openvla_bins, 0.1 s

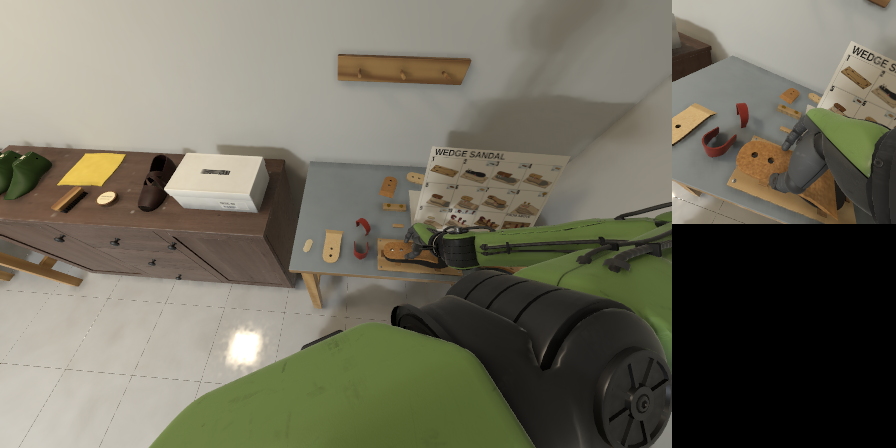R 220 73 687, -22 55 81, 14 -80 58, 25, tips 16 20 124, 16 75 125, 6 45 64, -10 42 56. Base. Head -22 58. Camera 741, 0 -53 -85

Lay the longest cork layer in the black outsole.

131 121 137 133 121 129 25 128 128 128 128 128 128 128 128 128 128 128 128 128 128 128 128 128
